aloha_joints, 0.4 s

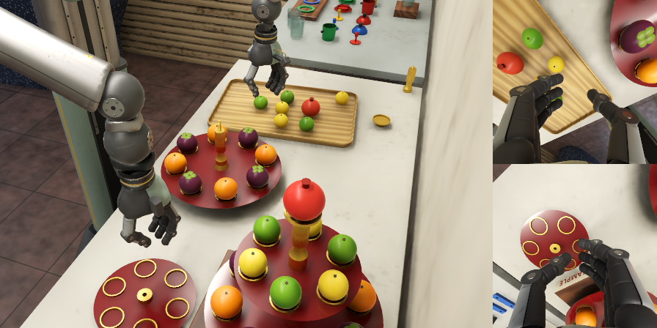R joints 86 36 -116 78 -60 4 46, 581 -265 925, 0 3 -100, 5 100 3, 10, tips 0 -15 145, 23 13 146, 0 13 146, -23 13 146. L joints 92 58 -125 124 -61 -18 -132, 369 282 942, 1 0 -100, -24 -97 0, 38, tips 0 29 145, 23 -26 147, 0 -27 147, -23 -27 146. Torso joints 886. Base. Camera 1129 -557 1585, -55 55 -63, 71 70 0
[1.601, 1.005, -2.175, 2.172, -1.061, -0.307, -2.302, 0.30, 0.000, 0.029, 0.145, 0.023, -0.026, 0.147, 0.000, -0.027, 0.147, -0.023, -0.027, 0.146, 1.505, 0.622, -2.021, 1.357, -1.054, 0.069, 0.806, 0.08, 0.000, -0.015, 0.145, 0.023, 0.013, 0.146, 0.000, 0.013, 0.146, -0.023, 0.013, 0.146, 0.886, 0.000, 0.000, 0.000]

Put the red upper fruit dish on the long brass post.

[1.601, 1.005, -2.175, 2.172, -1.061, -0.307, -2.303, 0.31, 0.000, 0.029, 0.145, 0.023, -0.027, 0.147, 0.000, -0.027, 0.147, -0.023, -0.027, 0.146, 1.389, 0.547, -2.062, 1.075, -0.978, 0.133, 0.680, 0.33, 0.000, -0.031, 0.145, 0.023, 0.030, 0.146, 0.000, 0.030, 0.146, -0.023, 0.030, 0.146, 0.886, 0.000, 0.000, 0.000]
